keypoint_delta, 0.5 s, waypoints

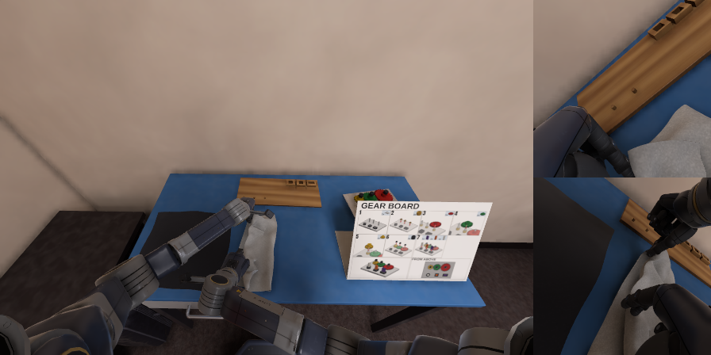R -113 735 253, 0 100 2, 19 -2 98, 96, tips 15 -12 123, 24 106 124, 6 106 125, -10 39 70, -21 38 65. L -68 728 475, 0 100 2, -9 2 -100, 0, tips 14 -29 124, 18 -42 122, 6 -45 63, -10 -43 56, -22 -42 51. Base. Head 0 46. Camera 1617, 0 72 70, 100 0 0

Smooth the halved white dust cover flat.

R499502501504499519497500481t500512502i500485501m500486500r500501496l500502495 L500500500500500496500500505t502482495i503515493m500500500r500500500l501501501 B500500500
